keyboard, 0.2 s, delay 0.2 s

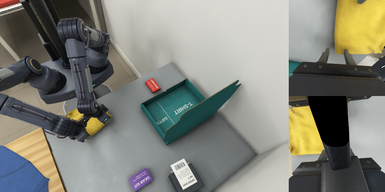R -298 929 321, 18 97 19, 72 0 -70, 48. L -207 928 415, 18 97 19, -72 0 69, 48. Base. Camera 985, 0 86 51, 100 0 0

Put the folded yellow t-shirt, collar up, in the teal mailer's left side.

R> f9 x1 L> f9
